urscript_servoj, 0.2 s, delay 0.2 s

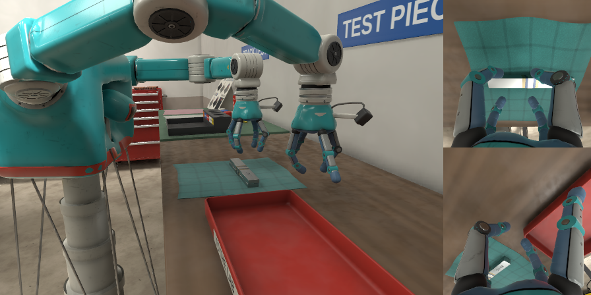R joints 101 54 -104 74 -67 74 29, 561 -292 83, -1 -1 -100, -100 -8 1, 29, tips 0 -24 122, 92 0 112, 0 18 121, -96 0 109. L joints 93 14 -73 70 -90 90 35, 472 -39 71, 0 0 -100, 79 -61 0, 62, tips 0 38 123, 38 0 123, 0 -38 123, -37 0 123. Torso joints 411. Base. Camera 346 -861 267, 6 97 -23, 100 -7 -3
servoj([1.7544, 0.9483, -1.8230, 1.2988, -1.1652, 1.2872, 0.5010]) # right
rq_move(197) # right
set_thumb([0.000, -0.024, 0.122]) # right
set_index([0.092, 0.000, 0.112]) # right
set_middle([0.000, 0.018, 0.121]) # right
set_ring([-0.096, 0.000, 0.109]) # right
servoj([1.6164, 0.2526, -1.2688, 1.2157, -1.5786, 1.5658, 0.6142]) # left
rq_move(129) # left
set_thumb([0.000, 0.038, 0.123]) # left
set_index([0.038, 0.000, 0.123]) # left
set_middle([0.000, -0.038, 0.123]) # left
set_ring([-0.037, 0.000, 0.123]) # left
set_torso([0.411])
set_base([0.000, 0.000, 0.0000])

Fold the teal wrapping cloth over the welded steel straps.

servoj([1.7508, 0.9443, -1.8175, 1.2907, -1.1668, 1.2929, 0.4607]) # right
rq_move(181) # right
set_thumb([0.000, -0.025, 0.123]) # right
set_index([0.094, 0.000, 0.110]) # right
set_middle([0.000, 0.024, 0.123]) # right
set_ring([-0.096, 0.000, 0.108]) # right
servoj([1.6156, 0.2723, -1.2655, 1.2225, -1.5739, 1.5726, 0.6021]) # left
set_thumb([0.000, 0.039, 0.123]) # left
set_ring([-0.038, 0.000, 0.123]) # left
set_base([0.000, 0.000, 0.0001])
